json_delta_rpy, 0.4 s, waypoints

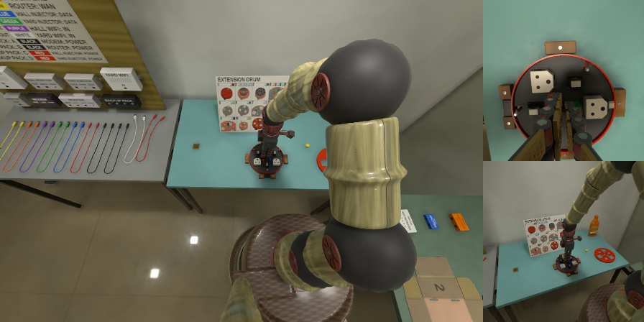R 476 38 58, 0 0 -100, 100 -10 0, 3. Base. Camera 39 187 860, 45 -4 -89, -8 -100 0

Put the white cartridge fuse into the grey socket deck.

{"arm": {"position": {"x": 0.0, "y": 0.0, "z": -0.1}, "rotation": {"roll": -0.1, "pitch": 0.0, "yaw": -0.2}, "grip": 0.14}, "base": {"forward": 0.4, "left": 0.3, "turn_left": 0.0}}
